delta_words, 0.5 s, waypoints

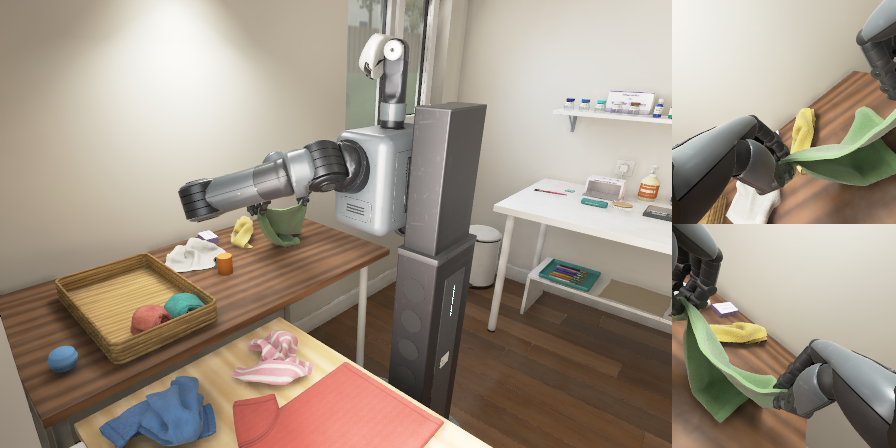R -118 481 1484, -6 100 5, -74 -8 67, 0, tips 15 35 125, 24 50 125, 6 52 125, -13 47 121. L -250 477 1354, -6 100 7, 72 9 -69, 0, tips 19 -43 121, 25 -59 125, 6 -55 123, -13 -52 121. Base. Camera 1378, 1 36 93, 100 -2 0

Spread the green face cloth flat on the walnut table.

R up 22 tipaway 0t505525491i499487494m500493496r500500500 L up 22 near 1t500488495i499511496m500503499r500499500 B500500500
